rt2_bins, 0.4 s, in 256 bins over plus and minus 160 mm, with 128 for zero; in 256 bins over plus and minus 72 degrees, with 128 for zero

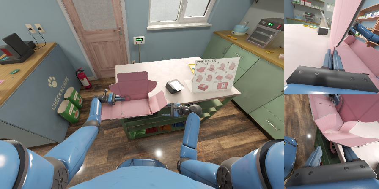R 495 -169 908, 36 74 -57, 87 -5 48, 66. L 609 163 908, 9 -100 -5, -100 -9 1, 8. Base. Head 0 50. Camera 107 0 1558, 64 0 -77, 0 -100 0

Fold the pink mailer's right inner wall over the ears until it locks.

0 118 174 140 128 138 119 76 128 128 128 128 128 128 239 128 128 128 128 128
